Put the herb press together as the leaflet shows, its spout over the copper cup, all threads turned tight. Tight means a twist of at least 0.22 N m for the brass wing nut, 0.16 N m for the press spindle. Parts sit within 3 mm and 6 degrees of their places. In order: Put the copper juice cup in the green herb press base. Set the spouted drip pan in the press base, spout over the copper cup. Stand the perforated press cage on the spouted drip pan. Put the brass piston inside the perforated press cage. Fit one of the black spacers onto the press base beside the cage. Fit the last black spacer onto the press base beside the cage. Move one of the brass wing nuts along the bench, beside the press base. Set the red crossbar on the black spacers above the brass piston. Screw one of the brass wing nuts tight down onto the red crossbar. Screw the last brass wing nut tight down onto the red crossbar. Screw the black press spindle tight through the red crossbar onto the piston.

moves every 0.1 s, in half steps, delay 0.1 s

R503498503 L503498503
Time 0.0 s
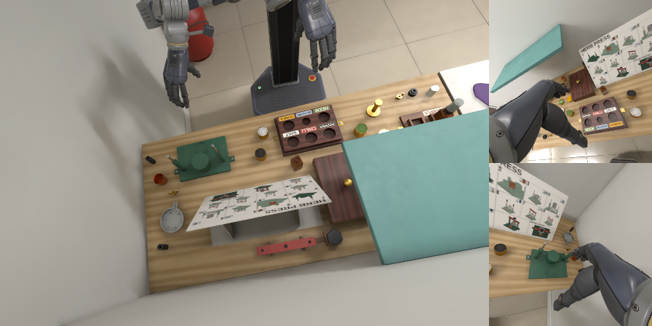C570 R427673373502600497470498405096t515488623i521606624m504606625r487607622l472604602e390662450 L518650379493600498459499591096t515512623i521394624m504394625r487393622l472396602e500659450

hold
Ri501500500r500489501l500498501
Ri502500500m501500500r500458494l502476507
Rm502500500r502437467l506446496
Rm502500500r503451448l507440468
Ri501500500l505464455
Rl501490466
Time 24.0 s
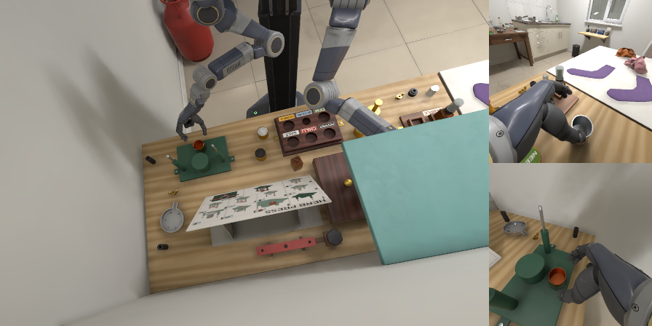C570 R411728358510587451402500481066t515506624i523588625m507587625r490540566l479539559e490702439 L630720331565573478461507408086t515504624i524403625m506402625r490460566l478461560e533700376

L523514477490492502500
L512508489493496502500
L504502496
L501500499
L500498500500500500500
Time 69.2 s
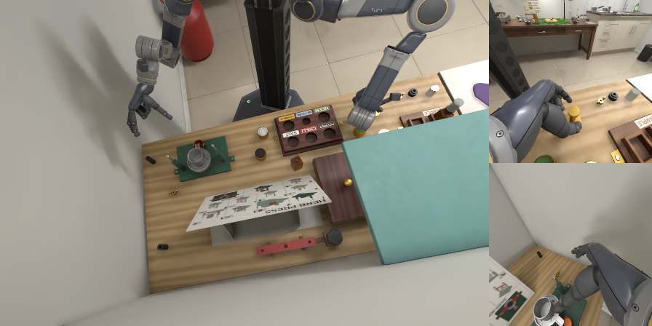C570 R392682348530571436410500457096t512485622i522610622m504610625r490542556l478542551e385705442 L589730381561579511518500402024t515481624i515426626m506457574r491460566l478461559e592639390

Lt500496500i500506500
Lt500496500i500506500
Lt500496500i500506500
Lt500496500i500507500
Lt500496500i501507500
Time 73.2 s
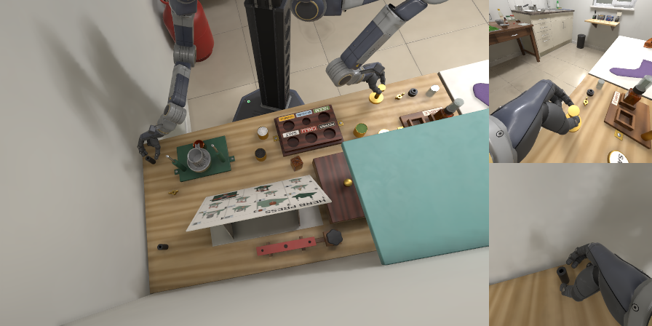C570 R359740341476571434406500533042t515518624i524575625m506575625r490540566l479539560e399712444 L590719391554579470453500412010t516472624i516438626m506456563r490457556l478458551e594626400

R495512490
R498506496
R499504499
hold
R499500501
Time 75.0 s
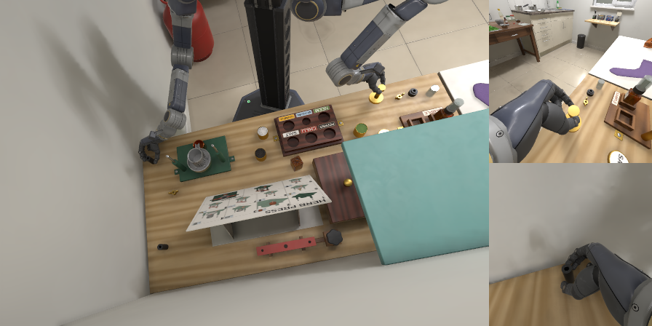C570 R358742339476571434406500533031t515523624i524569625m506569625r490540566l479539560e398711442 L590719391554579470453500412010t516472624i516438626m506456563r490457556l478458551e594626400

Rt500503500i500495500m500495500
Rt500503500i500495500m500495500
Rt500503500i500495500m500495500
Rt500504500i500495500m500495500
Rt500504500i500495500m500495500
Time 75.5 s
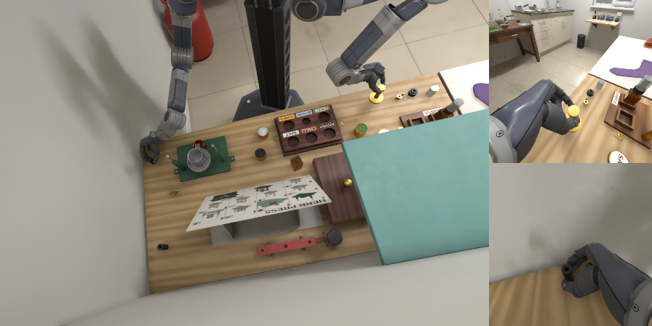C570 R358742339476571434406500533019t515527624i524561625m506561625r490540566l479539560e398711442 L590719391554579470453500412010t516472624i516438626m506456563r490457556l478458551e594626400

Rt500499500i500495500m501500500
Ri500495500m500501500
Rt500506499i500498499m500497499
Rt501516496i499496498m499492497r500500497l500500498
Rl501500497
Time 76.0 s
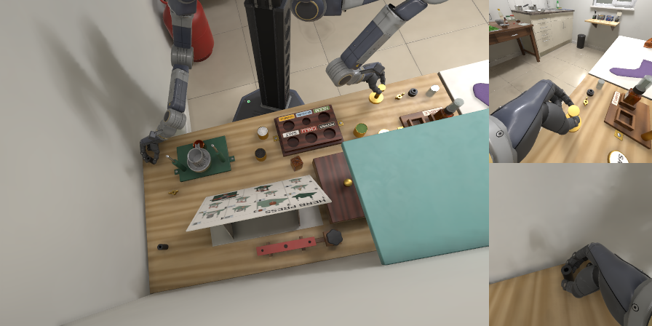C570 R358742339476571434406500533015t515529624i524558625m506560625r490540565l479539559e398711442 L590719391554579470453500412010t516472624i516438626m506456563r490457556l478458551e594626400

Rt502515496i498494498m500492497r500500497
Rt501515495i498493497m500491496r500500497l501501497
Rt501515496r500500497
Rr500500497l500500498
Rr500500497l500500498 Lt505478493r499500500
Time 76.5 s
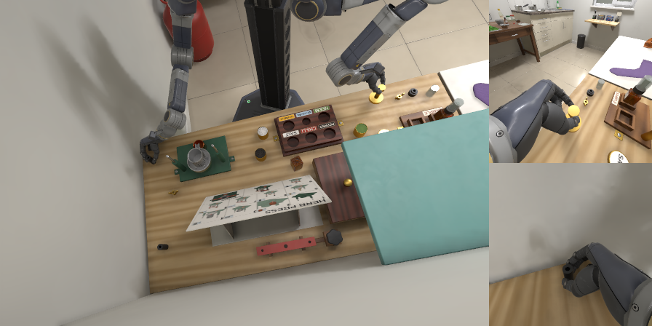C570 R358742339476571434406500533014t515530624i523557625m507560625r490540561l479540555e398711442 L590719391554579470453500412010t516472624i516438626m506456563r490457556l478458551e594626400

hold
R499488501r500501497l500501498 L485494502500494500500
R499464501 L458488502500482500500
R504446514499502499500 L435486501500472500500t501478493
R512438532499506499500r500501499l500501499 L425484500500466500500
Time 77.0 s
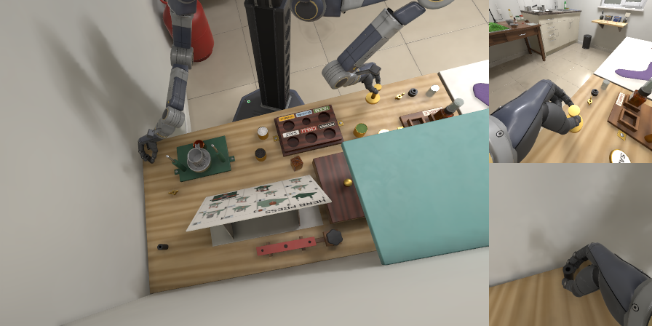C570 R359735340476571434406500534014t515530624i523557625m507560625r490541557l479541552e398711442 L582718391557579478464500407010t518472624i516438625m506456563r490457556l478458551e593630396

R520440547500508500500t501516495e511506518 L424484501500464500500
R526446555500510500500t502519494i499493498m499490496r500501499l500501499e515508522 L425482500500464500500e483532453
R524456554500510500500t502521493i499492497m499489495r499501499 L423482499500464500500e480526453
R519464544500508500500t502522493i499491497m499488495r499501499 L422484500500464500500e478532459
R515472535500506500500t502521493 L422484500500464500500e481534464
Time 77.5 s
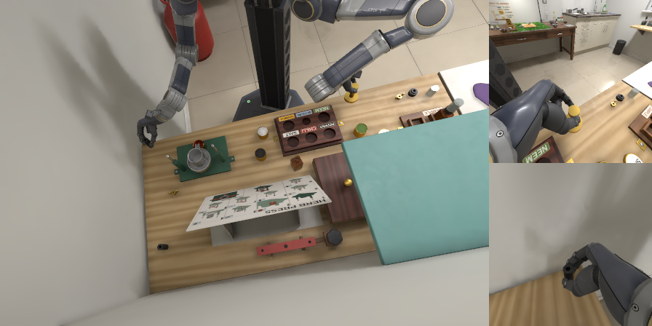C570 R365722353471571436409500541013t515531624i524557625m506560625r490542556l478542551e403714447 L561714391561579499498500400010t517472624i516438625m506456563r490457556l478458551e589640384

R511482523500504500500m499488494r500501500 L423484499499462499500e478532467
R505488515t501517494i498492497m499489495 L423484499499462499500e481524470
R502496507500502500500t501514496i499494498m499491496 L425484500499464501500e479522473
Rm500491496 L425484500499464501500e480522477
Ri499494498 L423484499500464500500e482516476
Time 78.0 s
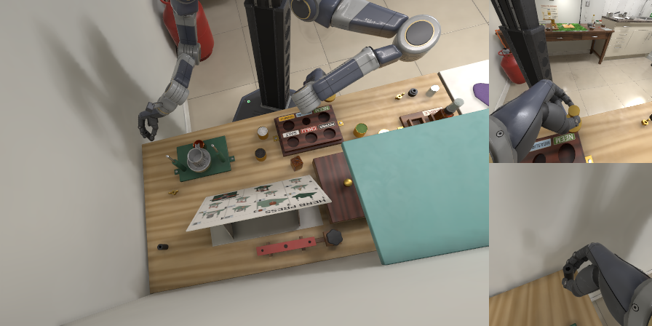C570 R366719356470572437410500544014t515530624i524557625m506560625r490543556l478542551e404714448 L540709391558579520532500405010t517472624i516438625m506456563r490457556l478458551e584648376

L425484500500464500500
L425484500499464501500
L425484500499464501500
L428484500500462500500e488508487
L428484500500464500500e486506485
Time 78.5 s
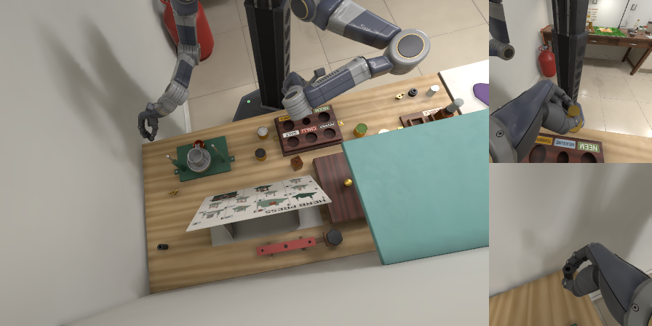C570 R366719356470572437410500544014t515530624i524557625m507560625r490543556l478542551e404714448 L518705391548579539563500422010t517472624i516438625m506456563r490457556l478458551e579652371

L426484501500464500500e485510487
L426484501500464500500e488512489
L428484500499464501500e490508491
L426482501499464501500e488506489
R500498503 L426482501500462500500e488502489
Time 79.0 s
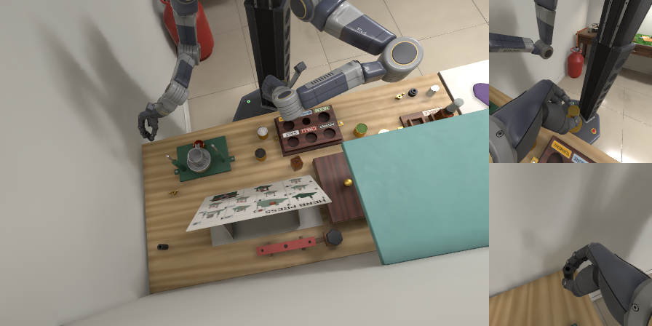C570 R366719356470572437410500544014t515530624i524557625m507560625r490543556l478542551e404714448 L497701391532579552586499448010t517472624i516438625m506456563r490457556l478458551e575654367

L428484500500462500500t501478493e488502489
L429484501499464501500e488500489
L429484501499464501500e487498488
L428484500500464500500e486496485
L430484494500464500500e482496484
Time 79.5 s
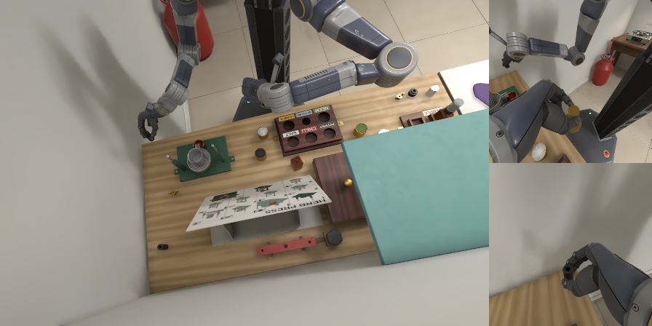C570 R366719356470571437410500544014t515530624i524557625m507560625r490543556l478542551e404714448 L476697391512579561598499481010t516472624i516438626m506456563r490457556l478458551e571654364

L431486487499464501500e481490483
L432488477499462501500e481488483
L434490465500462500500e475486480
L438492453500464500500e473480479
L440494444499464501500e475476480
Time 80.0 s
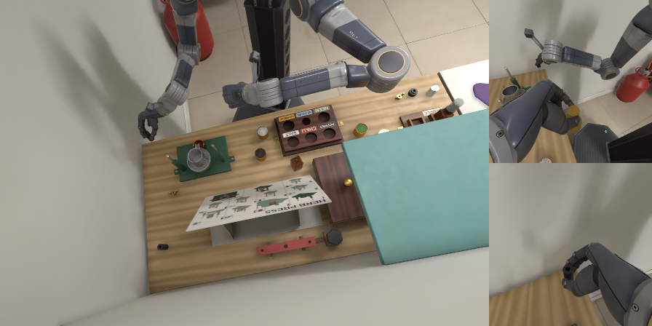C570 R366719356470572437410500544014t515530624i524557625m507560625r490543556l478542551e404714448 L456695382491579561599499516010t516472624i516438626m506456563r490457556l478458551e565650358

L440496435499462501500e468476479
L442496430500462500500e468474479
R500498503 L445496424500464500500e465472479
L445498421499464501500e459468480
L443498422499464501500e449462479
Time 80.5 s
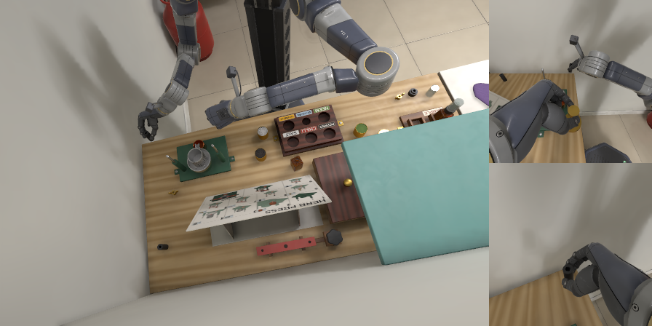C570 R366719356470572437410500544014t515530624i524557625m507560625r490543556l478542551e404714448 L439694361470578554587500549010t516472624i516438626m506456563r490457556l478458551e555642352

L443498422497464500500
L445496424497464500500
L445496427500464500500
L450498433500466500500e427442491
L457498443499472499500e429440498
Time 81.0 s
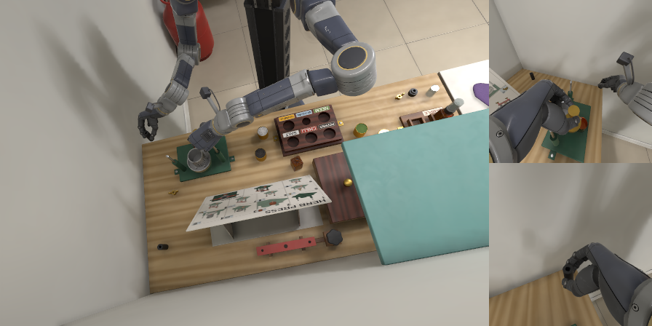C570 R366719356470572437410500544014t515530624i524557625m507560625r490543556l478542551e404714449 L423695340454578542566499575010t516472624i516438626m506456563r490457556l478458551e538629348

L469496456497478500500
L481496473499486501500
L491496486500492500500
L500498494
L501496499
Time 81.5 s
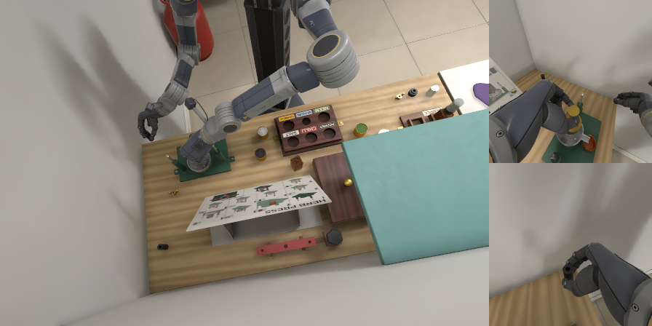C570 R366719357470572437410500544014t515530624i524557625m507560625r490543556l478542551e404714449 L417694332449579536557500582010t515472624i516438626m506456563r490457556l478458551e529622348

L501498501500498500500
hold
hold
hold
hold
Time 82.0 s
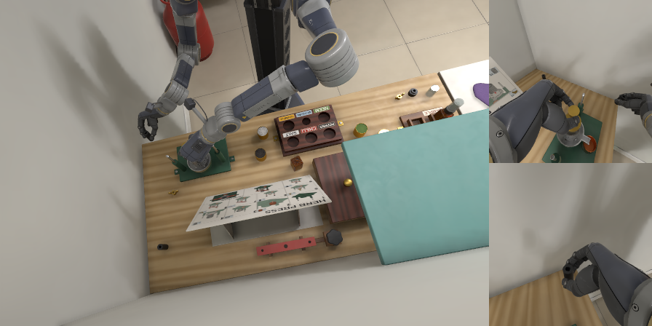C570 R366719357470572437410500544014t515530624i524557625m507560625r490543556l478542551e404714449 L417694332449579535556500583010t515472624i516438626m506456563r490457556l478458551e528621349

hold
R504498501 L503496503
L504496504
hold
hold
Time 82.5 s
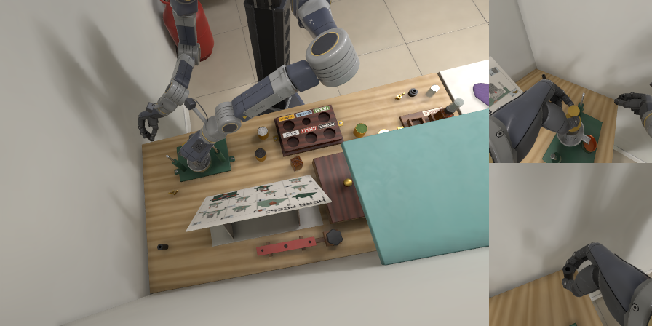C570 R366719356470572437410500544014t515530624i524557625m507560625r490543556l478542551e404714448 L418694332449579535557500583010t515472624i516438626m506456563r490457556l478458551e528621349

hold
L501508501497500500500
L501520501
L501520501499500499500
L500516503
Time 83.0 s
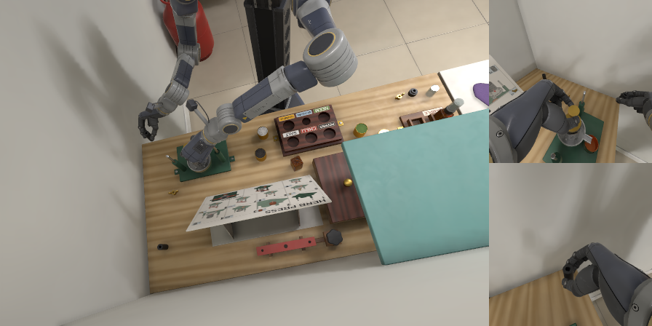C570 R366719356470572437410500544014t515530624i524557625m507560625r490543556l478542551e404714448 L418698331450579534557500582010t515472624i516438626m506456563r490457556l478458551e526621348

L502510504
L502506504
L502502504
L502502504
hold
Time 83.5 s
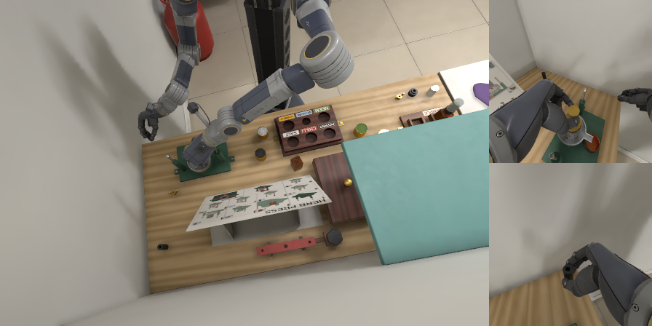C570 R366719356470572437410500544014t515530624i524557625m507560625r490543556l478542551e404714448 L418700332450579534557500582010t515472624i516438626m506456563r490457556l478458551e525621348

Ri499495498m499490495
hold
hold
L503518503
L501538501e480514495
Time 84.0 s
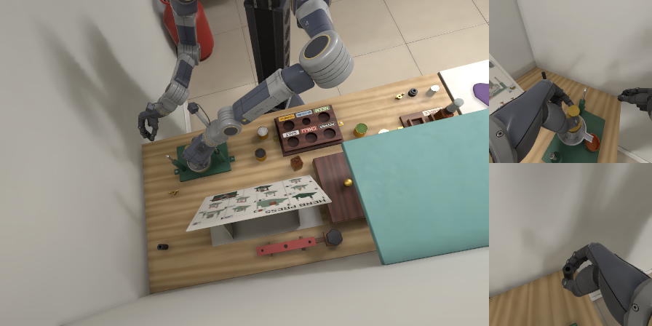C570 R366719356470572437410500544014t515530624i524557625m506559625r490543556l478542551e404714448 L418702331450580534556500583010t515472624i516438626m506456563r490457556l478458551e524622348

L500544503
L501540501
L500530503
L503516503
L503506505t504478493
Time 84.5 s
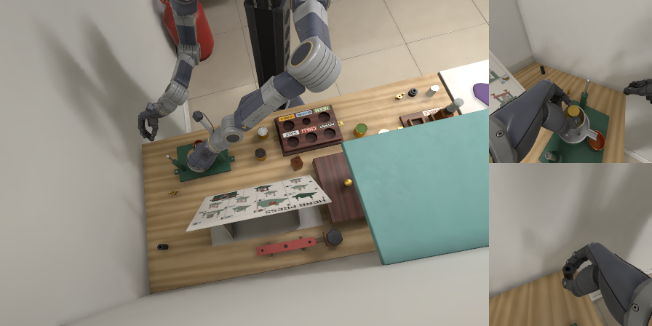C570 R366719356470572437410500544014t515530624i524557625m506559625r490543556l478542551e404714449 L418712331450579534557500582010t515472624i516438626m506456563r490457556l478458551e518624348

L502502504
hold
hold
hold
hold
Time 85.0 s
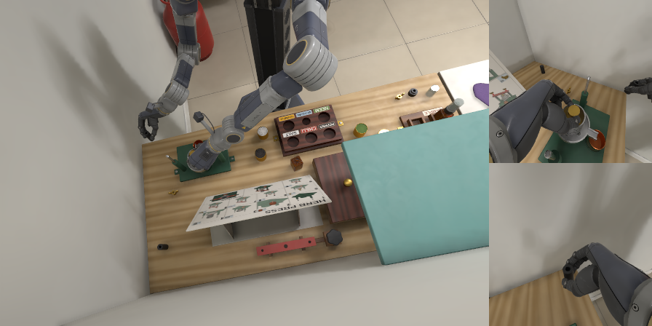C570 R366719356470572437410500544014t515530624i524557625m506559625r490543556l478542551e404714449 L418713331450579534557500582010t517472624i516438626m506456563r490457556l478458551e516623348

hold
hold
L500500506
Le500502500
hold
Lt501478493
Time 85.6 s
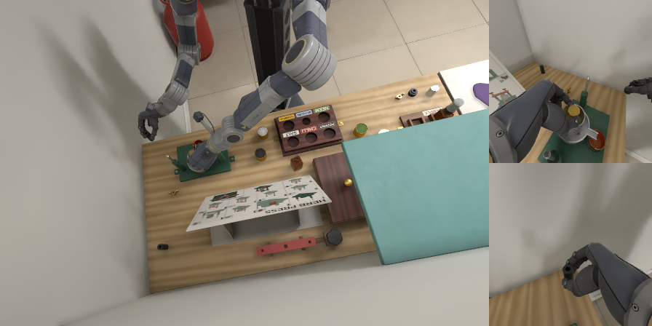C570 R366719356470572437410500544014t515530624i524557625m506559625r490543556l478542551e404714448 L417713331450579534557500582010t517472624i516438625m506456563r490457556l478458551e516623348

Lt501483495i502516495
Lt500494499i500505499
Lt500501500i500499500
Lt500502500i500498500
Lt500503500i500497500
Lt501504500i500496500
Lt500510500i500488500m500499503r500502504l500502503
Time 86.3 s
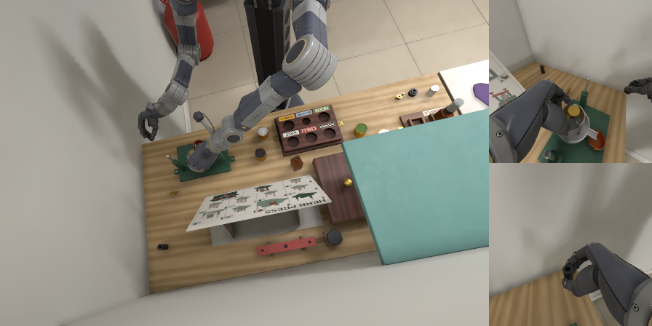C570 R366719356470572437410500544014t515530624i524557625m506559625r490543556l478542551e404714448 L417713331450579534557500582017t517476625i515433626m506456563r490457556l478458551e516623348

Lt499508500m500500506r500501504l500501503
Lm500500506r500502507l501502505
L502500504t499501500m500500506l501501503
Lm500501505r500500504l501502503
Lm500501504r500500502l501501503
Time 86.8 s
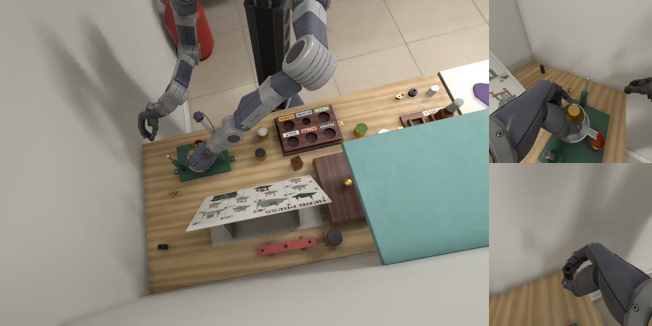C570 R366719356470572437410500544014t515530624i524557625m506559625r490543556l478542551e404714448 L417713331450579534557500582029t516484625i515423626m506456572r490460564l479461556e516623348

Lr500500502
Lr500500502
Ll500500501
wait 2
R532480494499488501500 L515478495
R566462484499476501500 L532452485
R585454480500470500500 L543432485500500503500
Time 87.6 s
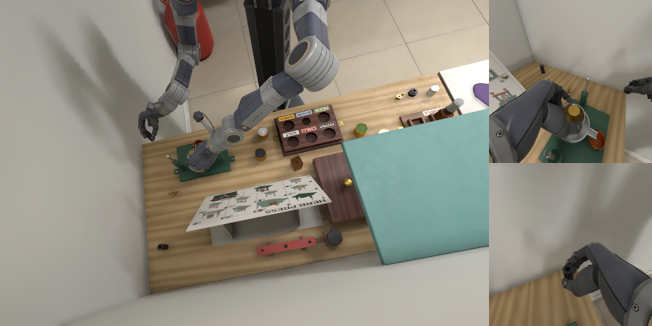C570 R371716355474571435407500538014t515530624i524557625m506559625r490543556l478542551e405714448 L419710330450580534556500583029t516484625i515423626m506456574r490460566l479461559e527628347

R591452476500468500500 L542424495503502505500
R588450477500466500500e477488469 L536420508506504508500
R585452477500466500500t500515496e471484461 L529424518509504511500
R586454475500466500500t500516495 L524434521509504511500
R589456475500466500500 L519446517506504508500
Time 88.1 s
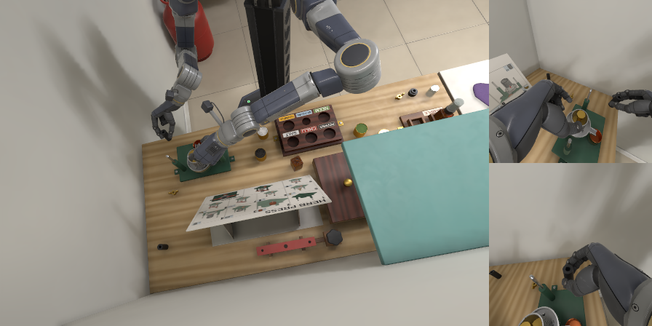C570 R394705349492571430401500511014t515530624i524557625m506559625r490543556l478542551e401712442 L429691330446575538558500582029t516484625i515423626m506456574r490460566l479461559e545631349

R592460475500466500500 L515462513505502507500e525506509
R593466473500464500500t500517494i499494498m500490495 L510476509504502504500e514504505
R591472474500464500500t501518494m500489495 L505488507
R588480474500466500500t501520493i498493498m499488494e497480455 L500496503
R578488479499470499500t501521493i498492498m499487494e499484462
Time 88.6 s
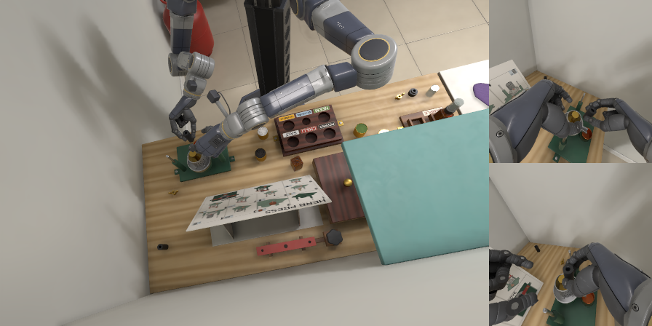C570 R423694340517572433403499474013t515530624i524557625m507560625r490543556l478542551e399706425 L432682333443571542560500580029t516484625i515423626m506456574r490460566l479461559e552632352

R563492484499476499500i498492497e503488473 L499498501
R542496489500484500500
R527498494500490500500
R514498499500494500500t501515496i499496499m498490496
R504498501500496500500
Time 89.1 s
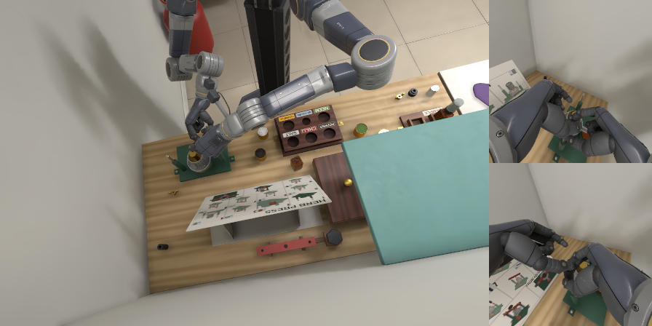C570 R437693337528572436409500459013t514530624i523557625m507560625r490543556l478542551e399704421 L432682333443571542560500580029t516484625i515423626m506456574r490460566l479461559e552632352

Rm499490495
R500500503
hold
hold
hold
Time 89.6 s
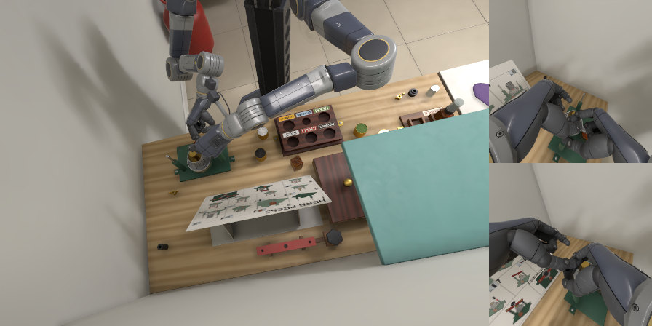C570 R437693336530572437410500457014t515530624i523558625m507560625r490543556l478542551e399704421 L432682333443571542560500580029t516484625i515423626m506456574r490460566l479461559e552632352

hold
R499498501
L499498501
R497498503
hold
R500500503
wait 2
R499508501506500500500
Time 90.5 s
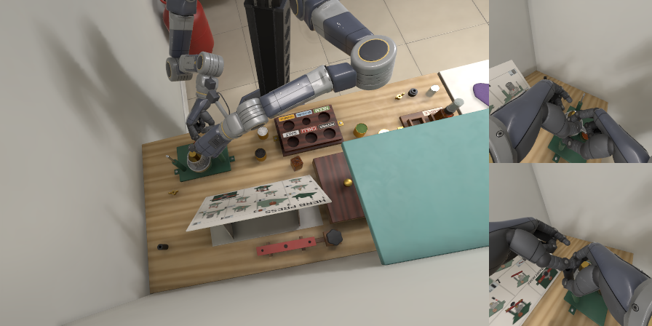C570 R437693336530572437410500457014t515530624i523558625m507560625r490543556l478542551e399704421 L432682332443571542560500580029t516484625i515423626m506456574r490460566l479461559e552632352

R499516501511500502500
R501518501
R501514501
R500512503
R497510503
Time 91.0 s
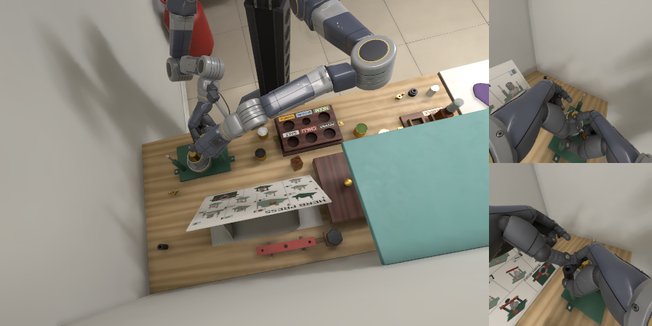C570 R437697336529575440410501457014t515530624i523558625m507560625r490543556l478542551e400705421 L432682332443571542560500580029t516484625i515423626m506456574r490460566l479461559e552632352

R497508503503500500500t501516495i499494498
R499508501503500500500t501518494i499493497m499489495
Rt500521493i499492497m499488495 L497500500
Rm499488494
hold
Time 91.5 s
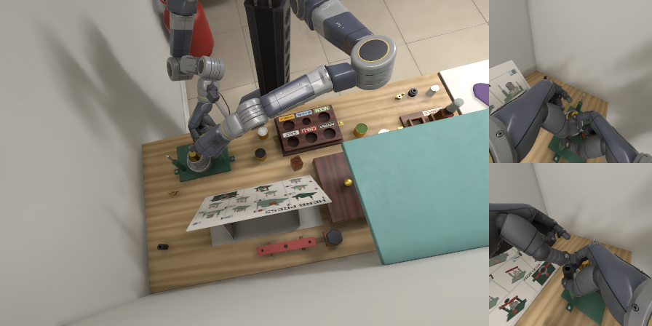C570 R437698336529575441410501457013t516530624i524557625m507559625r490543556l478542551e400705422 L432682332443571542560500580029t516484625i515423626m506456574r490460566l479461559e552632352

Rt500521492
hold
hold
hold
R500504503
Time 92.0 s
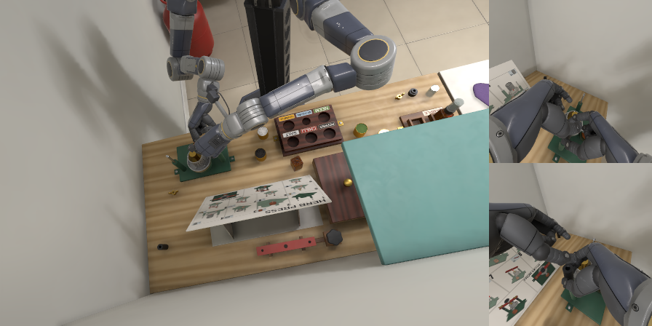C570 R437698336529575441410501457013t516531624i524557625m507559624r490543556l478542551e400705422 L432682332443571542560500580029t516484625i515423626m506456574r490460566l479461559e552632351

R500504500
R500506500
R501506501
hold
R503506503
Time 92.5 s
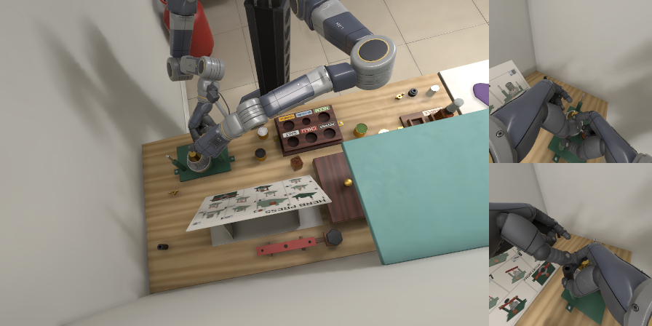C570 R437698336529575441410501457013t516531624i524557625m507559624r490543556l478542551e400705421 L432681332443571542560500580029t516484625i515423626m506456574r490460566l479461559e552632351

R502506504t499521493
hold
R500506506
hold
R499506504
